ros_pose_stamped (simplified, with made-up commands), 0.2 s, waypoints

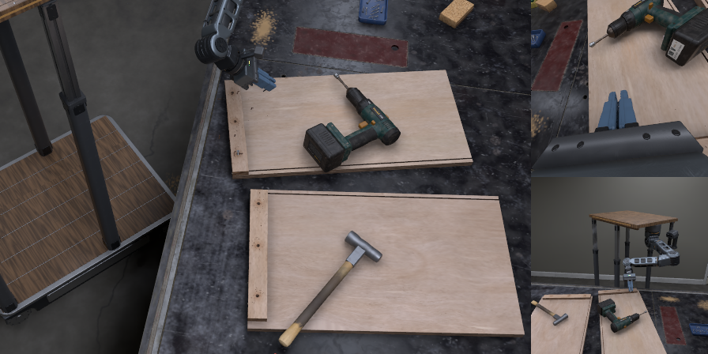R 562 -508 102, 61 -38 -69, -54 -84 -2, 7. Camera -333 -1556 1728, 36 41 -84, 80 -60 4
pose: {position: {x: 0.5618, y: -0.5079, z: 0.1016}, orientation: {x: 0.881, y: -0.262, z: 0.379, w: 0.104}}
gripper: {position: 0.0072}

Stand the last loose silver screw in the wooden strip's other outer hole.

pose: {position: {x: 0.5510, y: -0.4847, z: 0.1064}, orientation: {x: 0.823, y: -0.321, z: 0.439, w: 0.161}}
gripper: {position: 0.0045}
